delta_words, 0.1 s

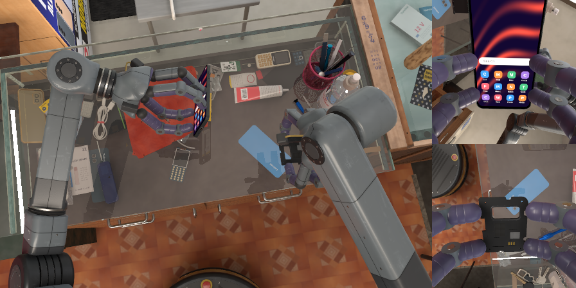R 178 838 148, -19 98 -4, -10 2 100, 43, tips 22 -31 156, 22 31 156, -22 31 156, -22 -30 156. L -38 819 244, 92 35 -17, 39 -84 39, 55, tips 22 36 170, 22 -38 171, -22 -38 171, -22 40 171. Camera 1952, 1 98 20, 100 -1 0

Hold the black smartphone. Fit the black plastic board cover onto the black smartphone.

R up 26 away 1 tipnear 1 cw 6 tipleft 2 close 15t500503499i500495498m500494498r500505498 L right 14 up 19 near 17 tipnear 2 tipright 9 close 15t500474490i500541483m500541483r500458483
